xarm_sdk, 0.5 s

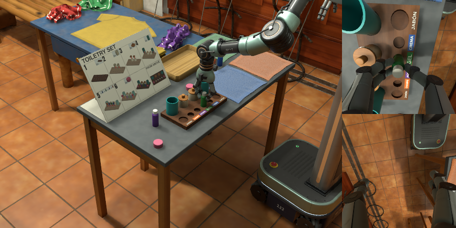R 293 -398 205, 0 0 -100, 0 100 0, 126, tips 0 -75 146, 12 74 147, -12 74 147. L 318 553 74, 0 0 -100, -100 -9 0, 19, tips 0 19 145, 12 -18 147, -12 -18 146. Base. Camera -703 1699 1117, 59 -54 -60, -67 -74 1
right.set_servo_cartesian([293.3, -398.2, 204.9, 180.0, -0.1, -180.0])
right.set_gripper_position(850)
right.move_thumb(0.0, -74.9, 145.6)
right.move_index(11.5, 73.6, 146.7)
right.move_middle(-11.5, 73.6, 146.7)
left.set_servo_cartesian([317.7, 552.9, 74.0, 179.9, -0.1, -84.9])
left.set_gripper_position(130)
left.move_thumb(0.0, 18.7, 145.2)
left.move_index(11.5, -17.9, 146.5)
left.move_middle(-11.5, -17.5, 146.4)
base.move(0.0, 0.0, 0.0)

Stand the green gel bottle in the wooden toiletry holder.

right.set_servo_cartesian([293.3, -398.1, 204.7, 179.9, -0.1, -180.0])
left.set_servo_cartesian([317.6, 553.1, 70.4, 180.0, -0.1, -84.9])
left.set_gripper_position(30)
left.move_thumb(0.0, 9.5, 142.1)
left.move_index(11.5, -10.1, 143.7)
left.move_middle(-11.5, -11.4, 144.4)
